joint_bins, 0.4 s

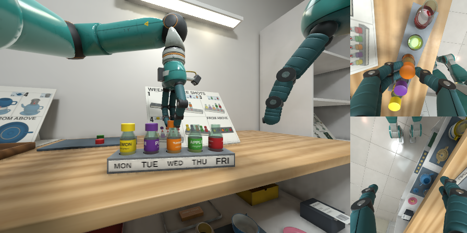R joints 126 42 -67 111 108 -96 10, 371 14 130, 0 0 -100, 0 100 0, 126, tips 0 -75 146, 12 74 147, -12 74 147. L joints -39 120 83 124 -67 89 -56, 370 285 113, 1 0 -100, -37 -93 -1, 22, tips 0 19 144, 12 -19 146, -12 -20 147. Torso joints 388. Base. Head 46 0. Camera 159 64 126, 70 72 0, 72 -70 0

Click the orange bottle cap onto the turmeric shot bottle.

128 128 128 127 128 128 128 255 128 128 128 128 128 128 128 128 128 125 128 123 131 123 121 128 13 128 128 128 128 128 128 128 128 128 128 128 128 128 128 128
